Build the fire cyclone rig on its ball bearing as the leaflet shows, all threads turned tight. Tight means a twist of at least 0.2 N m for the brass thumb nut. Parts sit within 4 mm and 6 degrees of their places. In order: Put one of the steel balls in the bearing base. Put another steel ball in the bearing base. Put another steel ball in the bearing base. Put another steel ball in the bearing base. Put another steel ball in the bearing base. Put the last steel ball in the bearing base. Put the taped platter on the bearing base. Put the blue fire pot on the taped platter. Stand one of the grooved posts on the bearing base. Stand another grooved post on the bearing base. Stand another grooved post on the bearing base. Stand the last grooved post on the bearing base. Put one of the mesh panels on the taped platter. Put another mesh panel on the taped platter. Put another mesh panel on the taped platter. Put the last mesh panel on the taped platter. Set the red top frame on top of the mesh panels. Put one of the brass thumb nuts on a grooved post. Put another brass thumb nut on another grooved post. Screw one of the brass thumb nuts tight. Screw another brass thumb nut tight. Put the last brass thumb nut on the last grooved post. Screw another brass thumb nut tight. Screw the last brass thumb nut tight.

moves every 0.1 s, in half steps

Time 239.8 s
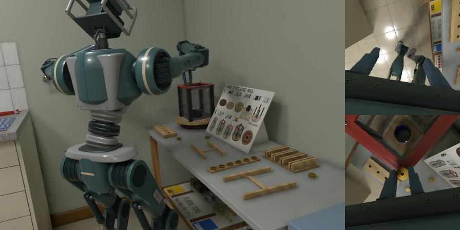C512 R521547678507598520595499470023e532505594 L410536653500600500599500486091e340508643

R500512500
R500510500
R500510500
R500510500
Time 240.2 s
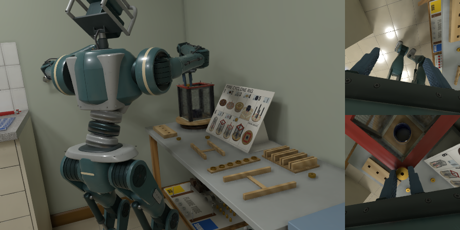C512 R521549678507598520595499470023e533506594 L410536653500600500599500486091e340508643

R500512500
R502512499
R500500500
hold
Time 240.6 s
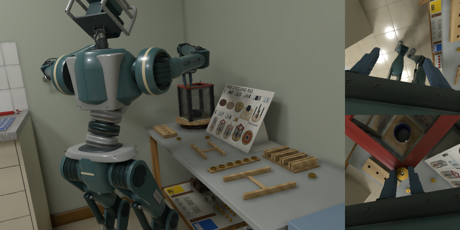C512 R521550678507598520595499470023e533506594 L410536653500600500599500486091e340508643

hold
R500500500
hold
hold
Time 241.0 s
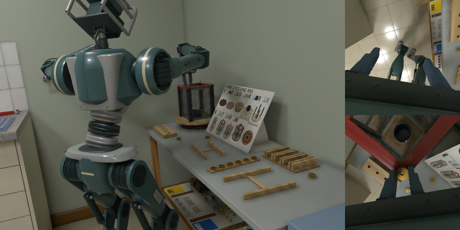C512 R521550678507598520595499470023e533506594 L410536653500600500599500486091e340508643

hold
R500500500500500500513
hold
hold
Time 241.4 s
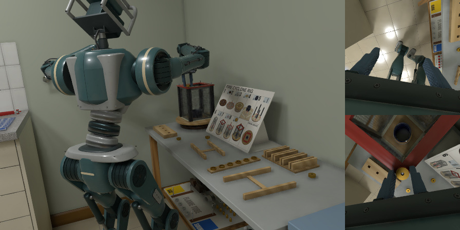C512 R521550678507598520595499470035e533506594 L410536653500600500599500486091e340508643

hold
R500498500
R500476500
R503452495
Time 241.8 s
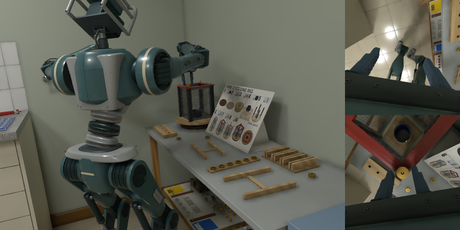C512 R521546678507598520595499470036e532506594 L410536653500600500599500486091e340508643

R516452467498500501500
R534468435
R547492416496498501500
R551514407e576512423
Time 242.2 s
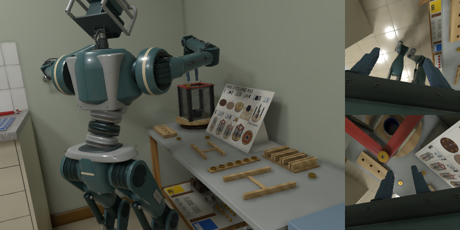C512 R529541664506598519596499471036e543504585 L410536653500600500599500486091e340508643

R550526405496498501500e571512414
R550528403496498501500e563516412
R550526403496498501500
R552526403494500502500
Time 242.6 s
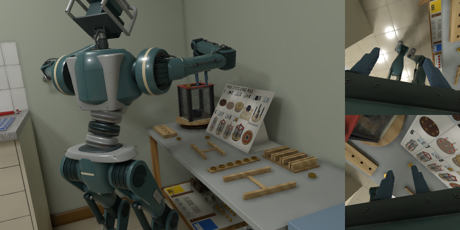C512 R540547643506598517596499472036e557507565 L410536653500600500599500486091e340508643

R550526403494500502500
R548526406496498501500
R550526405496498501500
R550526405494498502500
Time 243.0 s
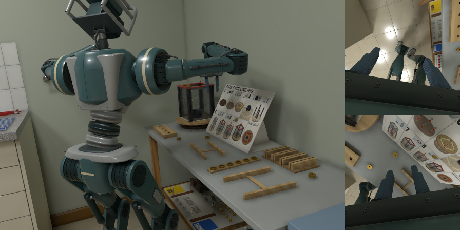C512 R551552622505599514596499473036e564511544 L410536653500600500599500486091e340508643

R550524405
R550524405496498501500
R550524405496498501500
R550524405496500501500
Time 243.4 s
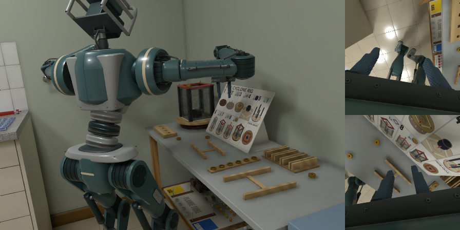C512 R562557601504599512597499474036e565513523 L410536653500600500599500486091e340508643

R549524407496500501500
R551524407496498501500
R550526405496498501500
R550524405496500501500
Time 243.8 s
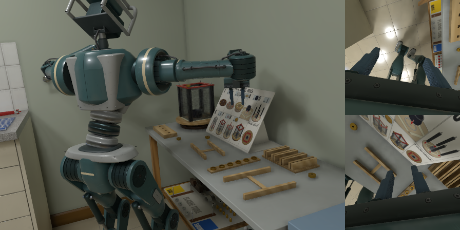C512 R573563580503600509597499475036e560512503 L410536653500600500599500486091e340508643

R549524407496500501500
R551524407496498501503
R551524407496498501500e467496443
R550524405e467500449
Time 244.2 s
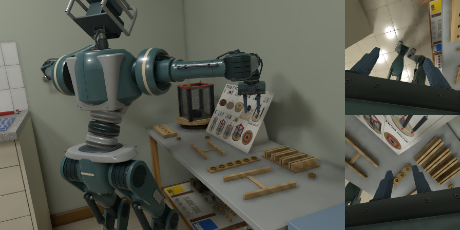C512 R585568559502600507597500476039e553510489 L410536653500600500599500486091e340508643

R550524405496498501500
R551524407
R551526407496500499500
R550524405496500499500
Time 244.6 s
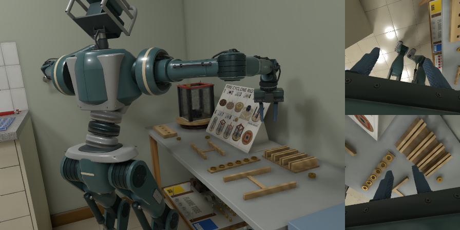C512 R596574539501600504597499477039e547509480 L410536653500600500599500486091e340508643

R550524405496498501500
R551524407e488502487
R551524407496498499500e491508490
R550524405
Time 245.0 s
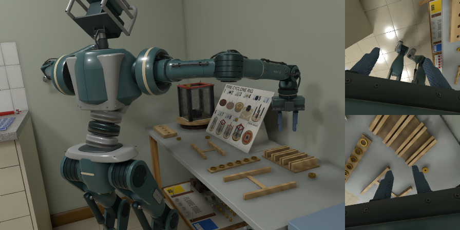C512 R607579518501600501598500479039e544509477 L410536653500600500599500486091e340508643

R551526407496500499500
R549530409
R543548422496498501500
R536572436
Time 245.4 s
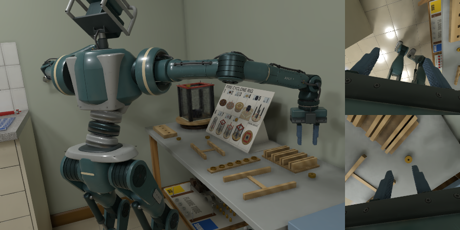C512 R617588499500600499598500479039e546511480 L410536653500600500599500486091e340508643

R523592463
R508600485
R501584498
R502560499
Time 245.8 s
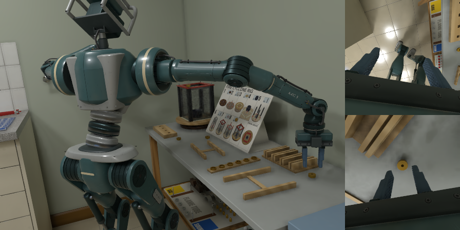C512 R619607495500600499598500480039e553514489 L410536653500600500599500486091e340508643

R502532499
R500510500
R498502501
hold
hold
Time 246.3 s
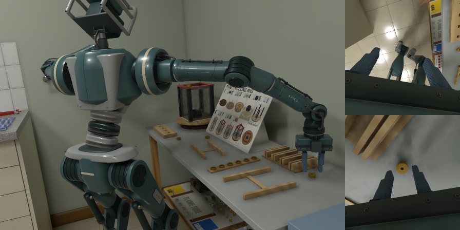C512 R619609495500600499598500480039e555515492 L410536653500600500599500486091e340508643

R501510502
R501522504
R501526504
R501524502498502501500
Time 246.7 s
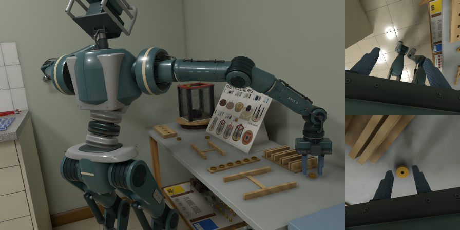C512 R619613496500600499598500480039e557516496 L410536653500600500599500486091e340508643

R500516500
hold
hold
R500498500500500500461
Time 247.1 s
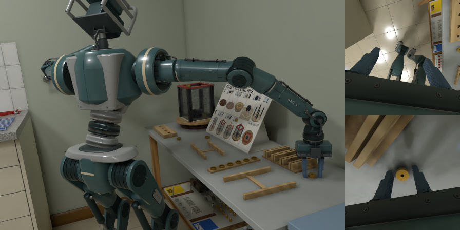C512 R619615496500600498598500479039e558516498 L410536653500600500599500486091e340508643

hold
R500500500
hold
hold
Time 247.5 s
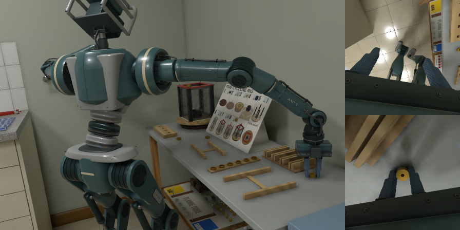C512 R619615496500600498598500479025e558516498 L410536653500600500599500486091e340508643

hold
R498476501
R495450504
R481434522502500499500e463480435 Le499500498
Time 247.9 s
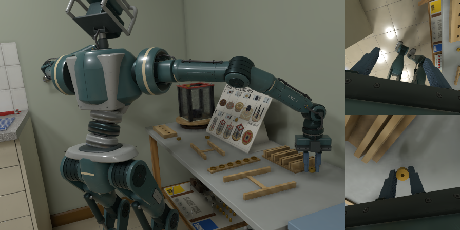C512 R618608497500600498598500479025e555515492 L410536653500600500599500486091e340508643

R465434545
R451444563
R442456576
R436462582
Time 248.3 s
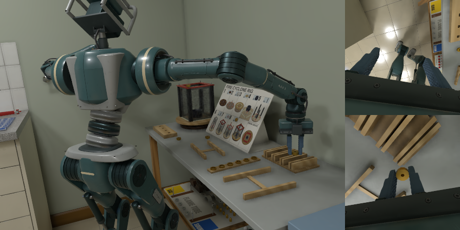C512 R607597511501600499598499479025e547510481 L410536653500600500599500486091e340508643

R436466584
R434466583
R436466582e494500493
R436464582
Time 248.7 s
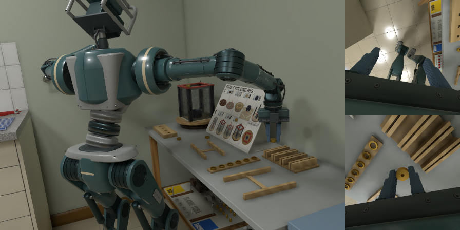C512 R593589529501600499598499479025e544508478 L410536653500600500599500486091e340508643

R439466579
R451474561
R464482543
R482490524
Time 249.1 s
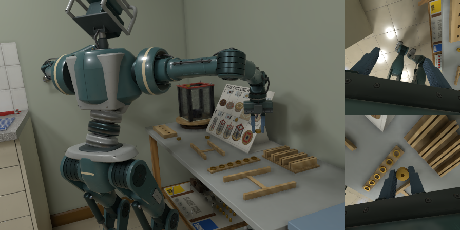C512 R583584542500600499598499479025e546508480 L410536653500600500599500486091e340508643

R494498508500498500500
hold
R500500500500500500500
hold
R502498499
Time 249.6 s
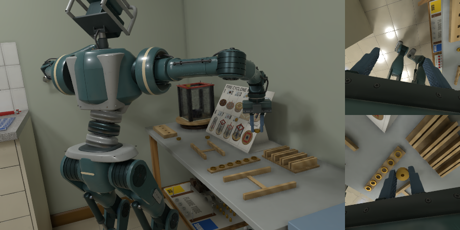C512 R583584542500600499598499479025e546508480 L410536653500600500599500486091e340508643

R502490499e500494500 L500490500e500490500
R500474500e500476500 L500474500e500474500
R500460500e500462500 L500458500e500460500
R500452500e499458498 L500452500e502456501
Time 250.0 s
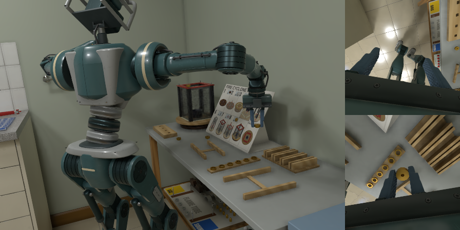C512 R583577542500600499598499479025e546503480 L410529653500600500599500486091e340503643

R499454498e499458498 L500456500e500456500
R500464500e501456502 L500466500e498458499
R500480500e502472501 L500480500e499474498
hold
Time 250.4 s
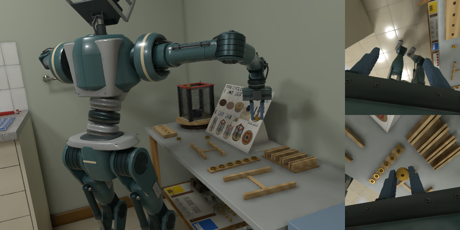C512 R583571542500600499598499479025e546495480 L410523653500600500599500486091e340494643

hold
hold
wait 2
R500500500 B501501499
B503504497
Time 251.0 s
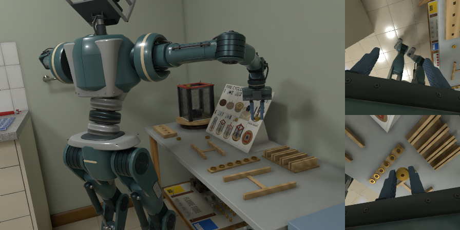C512 R583571542500600499598500479025e546495480 L410523653500600500599500486091e340495644

B506508493
B509513489
B512517486
B514521484
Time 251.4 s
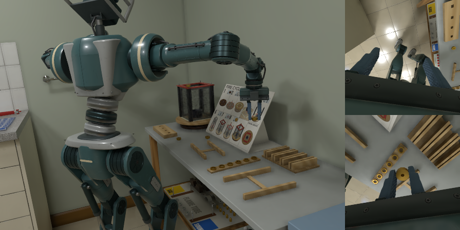C512 R580571543500600499597500476025e541495482 L410523659500600500599500483091e340495652

B516524481
B519527478
B522529475
B523531473
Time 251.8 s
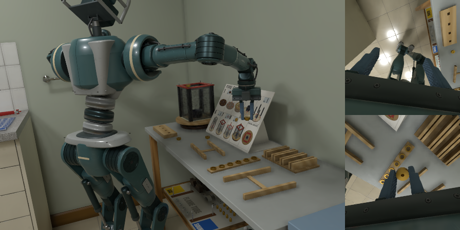C512 R573571545500600499595499470025e530495487 L411523673500600500597500476091e340495670

B524533472
B525535471
B527537470
B527538469
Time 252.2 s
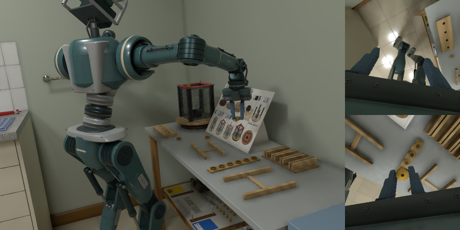C512 R564571549500600499592499461025e516495495 L414523691500600500595500468091e343495694

B527537469
B527536469
B526535470
B525535471
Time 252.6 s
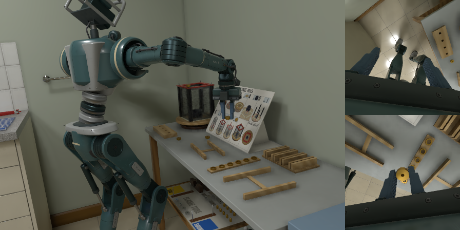C512 R554571555500600499588499453025e501495505 L419523710500600500591500459091e348495719

B524533472
B522531474
B520528476
B518525480
